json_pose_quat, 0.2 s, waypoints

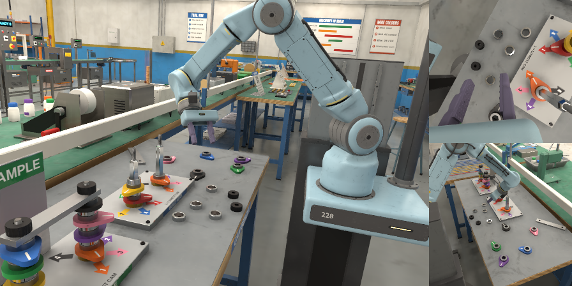R 209 -427 161, 49 41 -77, 64 -77 0, 44. Camera 1038 -144 404, -93 -26 -27, -28 96 6
{"arm": {"position": [0.209, -0.427, 0.161], "rotation": [0.116, -0.884, -0.319, -0.321], "gripper": 0.044}}

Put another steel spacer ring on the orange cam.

{"arm": {"position": [0.191, -0.404, 0.111], "rotation": [0.131, -0.870, -0.355, -0.317]}}
